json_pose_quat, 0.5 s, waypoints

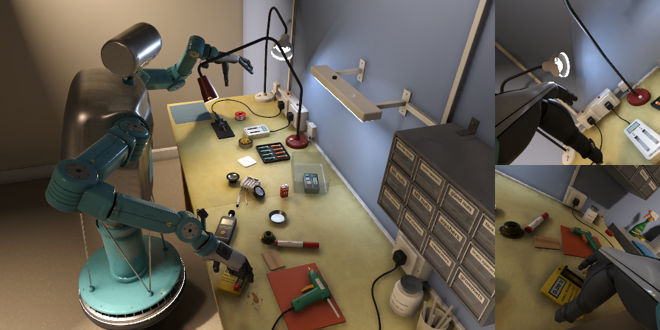R 340 -578 33, 10 14 -98, 81 -58 0, 60, tips 15 -5 124, 15 98 125, 6 43 74. L 572 249 254, 39 0 -92, -92 0 -39, 96, tips 15 12 123, 21 -106 124, 4 -106 125. Camera 177 -1290 910, 22 79 -57, 96 -27 0
{"right": {"position": [0.340, -0.578, 0.033], "rotation": [0.042, -0.886, -0.455, -0.076], "gripper": 0.060, "thumb": [0.015, -0.005, 0.124], "index": [0.015, 0.098, 0.125], "middle": [0.006, 0.043, 0.074]}, "left": {"position": [0.572, 0.249, 0.254], "rotation": [0.139, -0.692, 0.695, -0.140], "gripper": 0.096, "thumb": [0.015, 0.012, 0.123], "index": [0.021, -0.106, 0.124], "middle": [0.004, -0.106, 0.125]}}

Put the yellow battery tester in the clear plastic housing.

{"right": {"position": [0.339, -0.578, 0.014], "rotation": [0.040, -0.886, -0.455, -0.077]}, "left": {"position": [0.572, 0.249, 0.255]}}
